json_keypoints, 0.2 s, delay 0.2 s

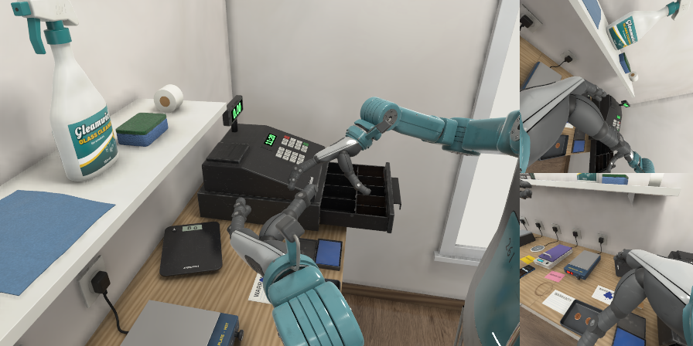R 419 -241 275, -3 59 -80, 100 4 0, 96, tips 15 -36 106, 21 130 107, 4 130 108. L 478 47 439, -8 -98 17, -89 14 43, 96, tips 15 12 123, 21 -106 124, 4 -106 125. Camera 374 503 747, 23 -84 -49, -97 -24 -4
{"right": {"points": [421.9, -312.0, 370.9, 360.9, -243.2, 274.5, 476.8, -238.2, 274.5], "thumb": [14.9, -36.2, 106.2], "index": [21.1, 130.0, 107.3], "middle": [3.9, 130.1, 108.0]}, "left": {"points": [486.6, 164.9, 418.3, 425.9, 55.5, 464.1, 529.3, 38.7, 414.2], "thumb": [15.2, 11.9, 123.1], "index": [21.2, -105.6, 124.3], "middle": [4.1, -106.1, 125.3]}}

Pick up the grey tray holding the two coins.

{"right": {"points": [422.9, -312.6, 331.2, 362.1, -243.7, 234.8, 478.0, -238.7, 234.9], "thumb": [14.8, -36.4, 106.0], "index": [21.1, 129.7, 107.9], "middle": [3.9, 130.1, 107.9]}, "left": {"points": [486.7, 164.8, 378.0, 425.8, 55.4, 423.7, 529.2, 38.5, 374.0]}}
